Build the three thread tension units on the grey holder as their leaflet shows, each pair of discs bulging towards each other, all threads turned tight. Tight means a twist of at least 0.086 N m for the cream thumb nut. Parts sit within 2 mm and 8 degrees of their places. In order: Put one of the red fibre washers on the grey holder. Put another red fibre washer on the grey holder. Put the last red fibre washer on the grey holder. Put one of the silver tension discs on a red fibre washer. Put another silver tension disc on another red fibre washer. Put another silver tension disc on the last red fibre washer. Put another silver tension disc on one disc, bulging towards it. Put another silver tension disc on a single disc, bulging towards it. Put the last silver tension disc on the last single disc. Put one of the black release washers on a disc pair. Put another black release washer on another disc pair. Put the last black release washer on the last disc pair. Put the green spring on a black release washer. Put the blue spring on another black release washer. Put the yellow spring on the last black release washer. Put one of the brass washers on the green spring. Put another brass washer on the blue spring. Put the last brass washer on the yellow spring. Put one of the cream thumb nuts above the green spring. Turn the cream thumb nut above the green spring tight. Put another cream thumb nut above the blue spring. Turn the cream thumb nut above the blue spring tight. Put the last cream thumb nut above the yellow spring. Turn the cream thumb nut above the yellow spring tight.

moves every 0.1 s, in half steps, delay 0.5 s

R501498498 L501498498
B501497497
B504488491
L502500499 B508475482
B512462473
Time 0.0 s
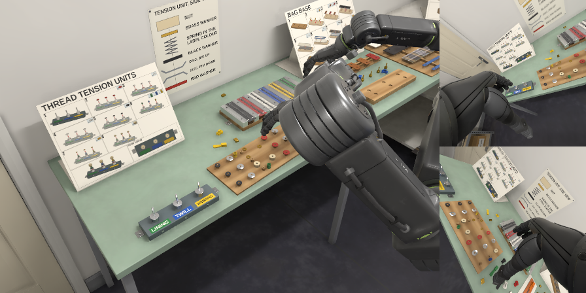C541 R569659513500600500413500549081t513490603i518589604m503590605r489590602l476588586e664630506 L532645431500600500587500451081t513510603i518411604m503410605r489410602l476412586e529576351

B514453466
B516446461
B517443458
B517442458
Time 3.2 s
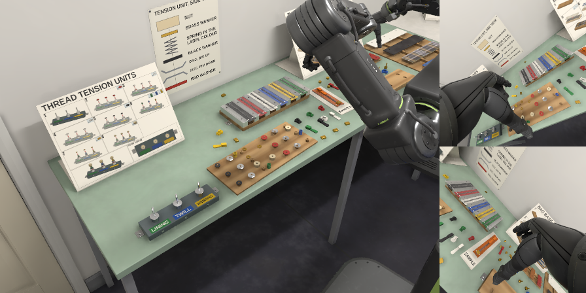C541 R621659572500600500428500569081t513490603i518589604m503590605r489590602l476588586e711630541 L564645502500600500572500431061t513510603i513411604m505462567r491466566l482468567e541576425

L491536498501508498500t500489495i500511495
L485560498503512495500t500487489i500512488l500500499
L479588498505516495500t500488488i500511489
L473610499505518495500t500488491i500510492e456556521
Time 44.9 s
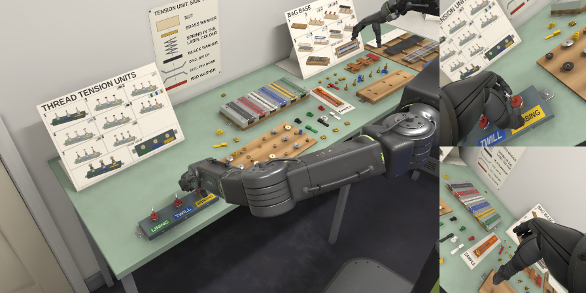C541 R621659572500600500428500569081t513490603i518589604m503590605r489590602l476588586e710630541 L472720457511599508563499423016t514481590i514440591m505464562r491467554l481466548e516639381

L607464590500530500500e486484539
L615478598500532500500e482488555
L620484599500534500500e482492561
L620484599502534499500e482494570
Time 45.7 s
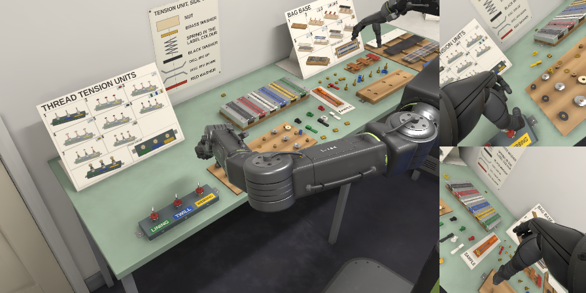C541 R621659572500600500428500569081t513490603i518589604m503590605r489590602l476588586e711630541 L490701473511599506550499413019t514483590i514438591m505464562r491467556l482467550e515633383

L548494538502506499500
hold
hold
hold
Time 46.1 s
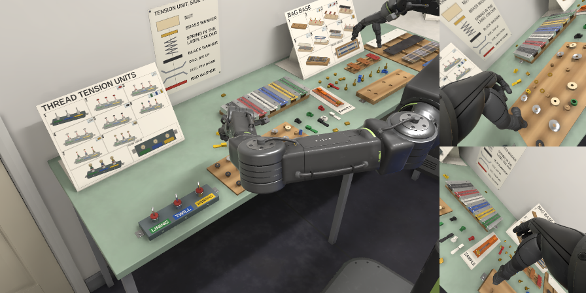C541 R621659572500600500428500569081t513490603i518589604m503590605r489590602l476588586e711630541 L507698488512599504535500406019t514483590i514438591m505464562r491467556l482467550e513632394

hold
hold
hold
hold
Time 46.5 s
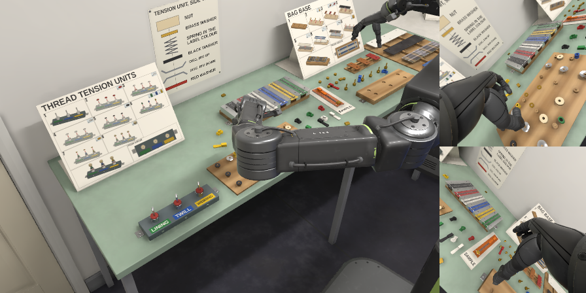C541 R621659572500600500428500569081t513490603i518589604m503590605r489590602l476588586e711630541 L514698495512599504531500405019t514483590i514438591m505464562r491467556l482467550e512632399

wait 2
B504502500
B514508500
B527516500
B535521501
B535521501
B526516501
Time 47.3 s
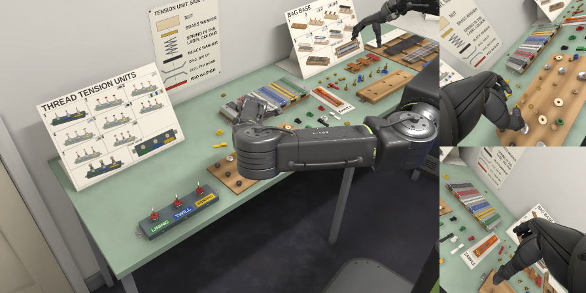C541 R621659572500600500428500569081t513490603i518589604m503590605r489590602l476588586e710630541 L515698495512599504531500405019t514483590i514438591m505464562r491467556l482467550e512632399

L507494496
hold
hold
hold
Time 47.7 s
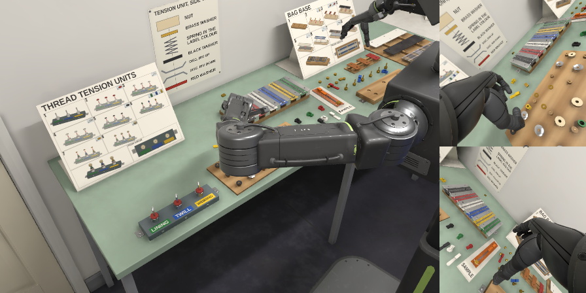C541 R605659576500600500428500569081t513490603i518589604m503590605r489590602l476588586e695630545 L499698498513599504531500405019t514483590i514438591m505464562r491467556l482467550e498632402

hold
hold
hold
hold
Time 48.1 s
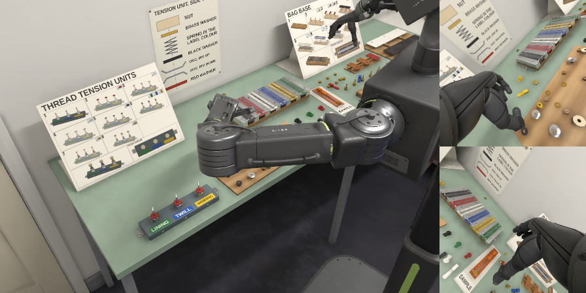C541 R604658575500600500428500569081t513490603i518589604m503590605r489590602l476588586e693628544 L497697498512599505531501405019t514483590i514438591m505464562r491467556l482467550e494631402

hold
hold
hold
hold
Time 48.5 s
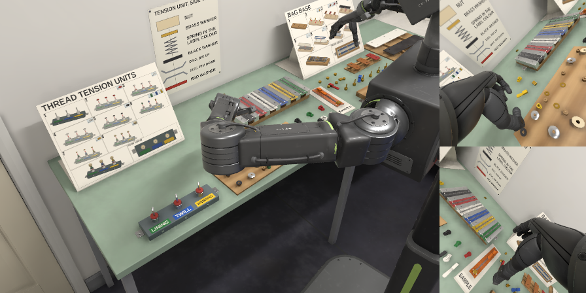C541 R602659577500600499428501569081t513490603i518589604m503590605r489590602l476588586e692630545 L496698499513599504531500405019t514483590i514438591m505464562r491467556l482467550e495632403

hold
hold
L503510497500498500500
L501526498500496500500
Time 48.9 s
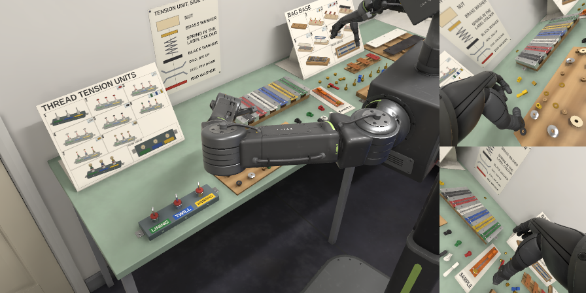C541 R603659576500600500428500569081t513490603i518589604m503590605r489590602l476588586e692630545 L497698499512599504531500405019t514483590i514438591m505464562r491467556l482467550e495632403

L502554499500494500500
L500576500500492500500
L502594499500492500500
L502598499
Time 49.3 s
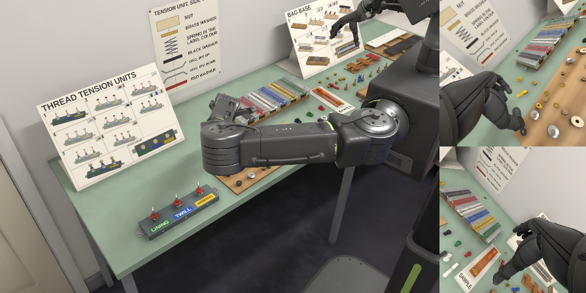C541 R603659576500600500428500569081t513490603i518589604m503590605r489590602l476588586e693629545 L497698499512599504531500405019t514483590i514438591m505464562r491467556l482467550e495632403

L504584499501496502500
L502564499
L502538499
hold
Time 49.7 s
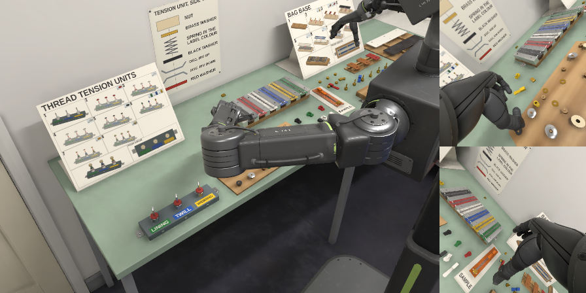C541 R603659576500600500428500569081t513490603i518589604m503590605r489590602l476588586e692630545 L496708499513599504535500406019t514483590i514438591m505464562r491467556l482467550e495637405

hold
hold
hold
L501506498e500498506
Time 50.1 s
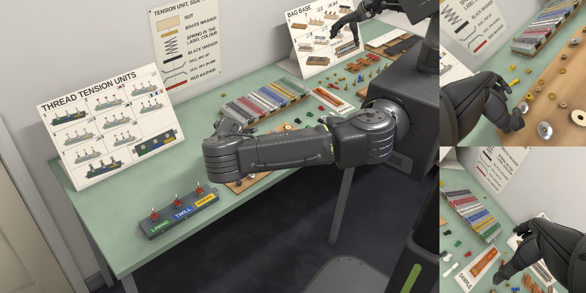C541 R603659576500600500428500569081t513490603i518589604m503590605r489590602l476588586e693630545 L497719499512599504536500407019t514483590i514438591m505464562r491467556l482467550e495644408

L501516498
L501528498
L501536498
L501536498
L499530498
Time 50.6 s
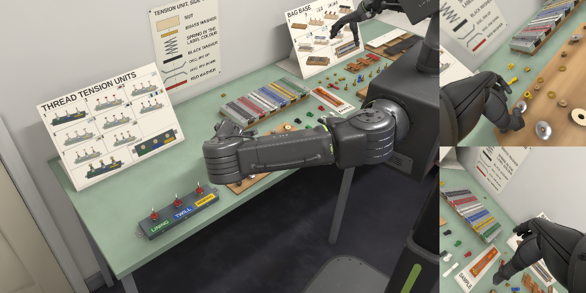C541 R603659576500600500428500569081t513490603i518589604m503590605r489590602l476588586e693630545 L497720499512599505536500407019t514483590i514438591m505464562r491467556l482467550e495644408

L499520498
hold
hold
Lt500498500i500503500
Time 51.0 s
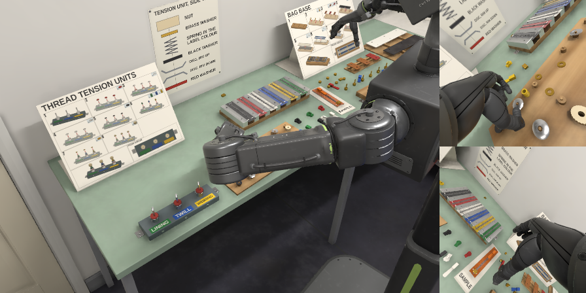C541 R603659576500600500428500569081t513490603i518589604m503590605r489590602l476588586e693629545 L497725499512599505536500407019t514483590i514438591m505464562r491467556l482467550e496646409

L501500498t501495500i501505500
hold
Li500505500
Li500505500
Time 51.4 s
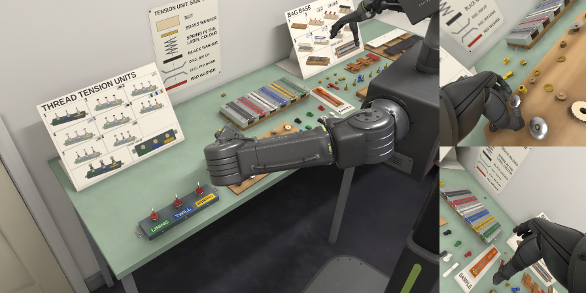C541 R603659576500600500428500569081t513490603i518589604m503590605r489590602l476588586e693629545 L497728499512599505536500407019t514483590i514438591m505464562r491467556l482467550e496648410

Lt500499500i500505500
Li500501500
Lt499500500i500501499m500500499r500499499l501500499
Lm500500498r500499498l501500498
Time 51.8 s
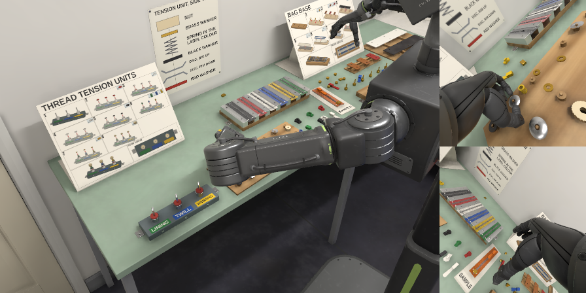C541 R603659576500600500428500569081t513490603i518589604m503590605r489590602l476588586e693629545 L497728499512599505536500407012t514478590i515444591m505464562r491467556l482467550e496648410

Lt500498499i500503499
Lm500500498r500500498l500500498
Lm500500498
Lt500499500
Lr500499499
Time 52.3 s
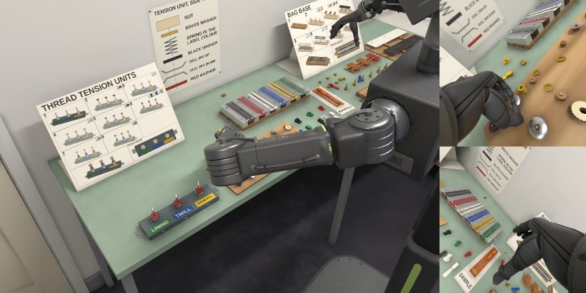C541 R603659576500600500428500569081t513490603i518589604m503590605r489590602l476588586e693629545 L497728499512599505536500407011t514478590i515446591m505464562r491466555l482467550e496648410

hold
hold
L501498498
L501496498
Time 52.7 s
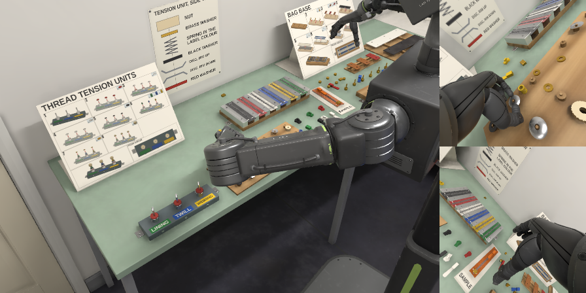C541 R603659576500600500428500569081t513490603i518589604m503590605r489590602l476588586e693629545 L497728499512599505536500407010t514477590i515446591m506464559r492466553l482467547e496648410

L501492498
L499486498
L499474498
L496462495
L487452483502496499500
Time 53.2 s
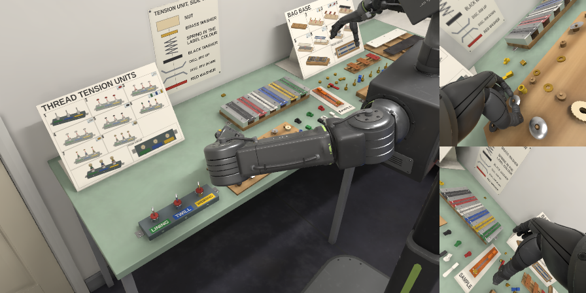C541 R603659576500600500428500569081t513490603i518589604m503590605r489590602l476588586e693630545 L497728499512599505536500407010t514477591i515446591m506464559r492465552l482467547e496648410

L473446464501492498500
L449446440500486500500e498462436
L430452416499482498500e503462422
L415456398500478500500e508464412
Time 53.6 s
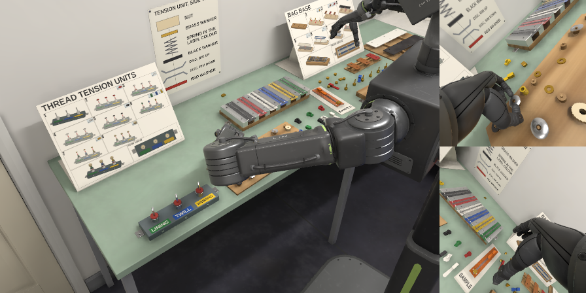C541 R603659576500600500428500569081t513490603i518589604m503590605r489590602l476588586e693629545 L496725499512599505537500407010t514477591i515447591m506464559r492465552l482467547e496646409

L406460390500476500500e514464404
L402464384500476500500
L400466383500476500500
L399472381500476500500
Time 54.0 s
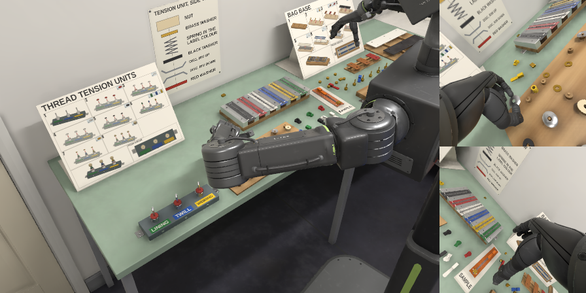C541 R603659576500600500428500569081t513490603i518589604m503590605r489590602l476588586e693629545 L490717492512599506542500409010t514477591i515447591m506464559r492465552l482467547e495641400

L399480379500476500500
L397488380500476500500i500501500
L397492380500478500500t501499499
L397496380500480500500t501498499i500502500
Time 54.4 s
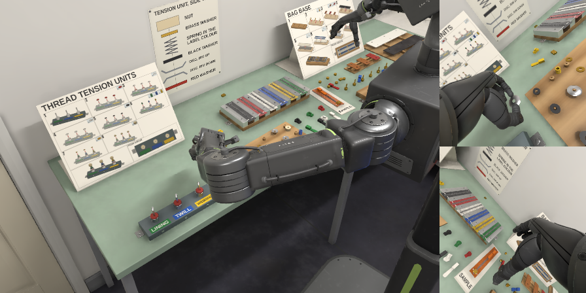C541 R603659576500600500428500569081t513490603i518589604m503590605r489590602l476588586e692630545 L475711475511599507553501415010t514477591i515447591m506464559r492465552l482467547e498636385

L399498381498484501500
L406500390e510498483
L419502405
L440510430t499499500i500503499
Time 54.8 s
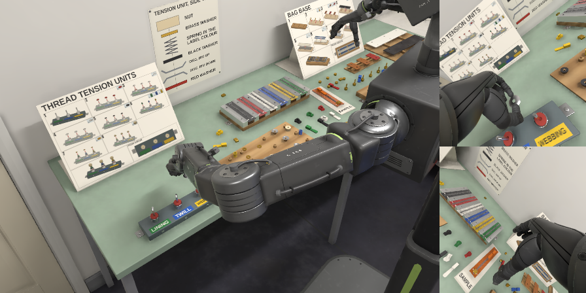C541 R603659576500600500428500569081t513490603i518589604m503590605r489590602l476588586e692630545 L460709456510599509563501423009t514477591i515447592m506464559r492465552l482467547e503636374

L462518455501498502500
L481518476
hold
hold
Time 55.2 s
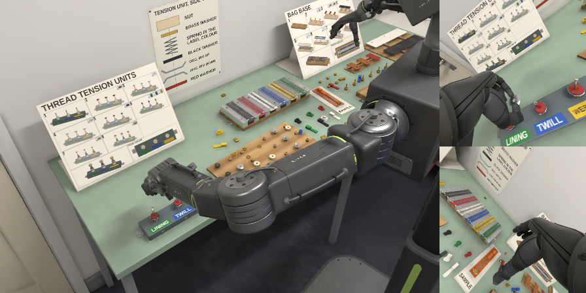C541 R603659576500600500428500569081t513490603i518589604m503590605r489590602l476588586e692630545 L445709439510599509568500427009t515476590i515447592m506464559r492465552l482467547e505636370

L501500498
hold
hold
hold
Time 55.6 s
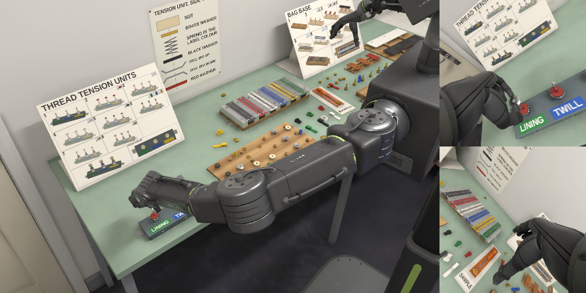C541 R603659576500600500428500569081t513490603i518589604m503590605r489590602l476588586e692630545 L440711434510599509569500428009t514477591i515447592m506464559r492465552l482467547e505637371

hold
L502498501
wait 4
L504500499
hold
L504504499
L502506499
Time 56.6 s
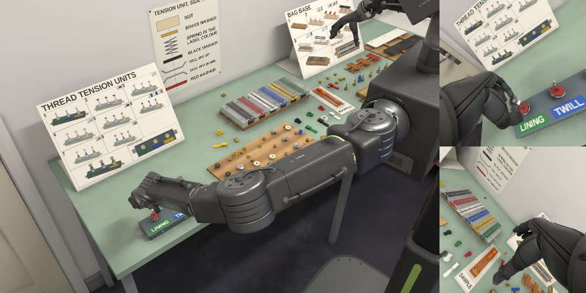C541 R603659576500600500428500569081t513490603i518589604m503590605r489590602l476588586e692630545 L440712434509599509569500428009t514477591i515447592m506464559r492465552l482467547e505637371

L502508499
L502508499
L502510499
L502512499
L502514499
L502514499
L502514499
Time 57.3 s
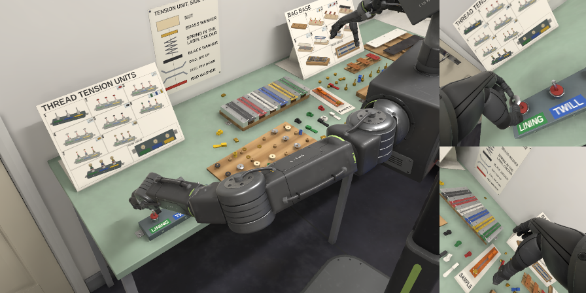C541 R603659576500600500428500569081t513490603i518589604m503590605r489590602l476588586e692630545 L440713434509599509569500428009t514477591i515447592m506464559r492465552l482467547e504637371

L501514498
L501514498
L501514498
L502514499
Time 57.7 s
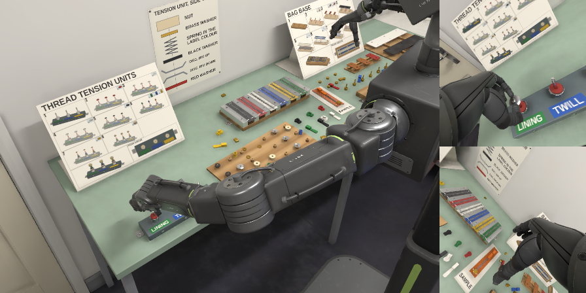C541 R603659576500600500428500569081t513490603i518589604m503590605r489590602l476588586e692630545 L440715434509599509569500428009t514477591i515447592m506464559r492465552l482467547e504638372

L502516499
L502514499
L502514499
L502510499
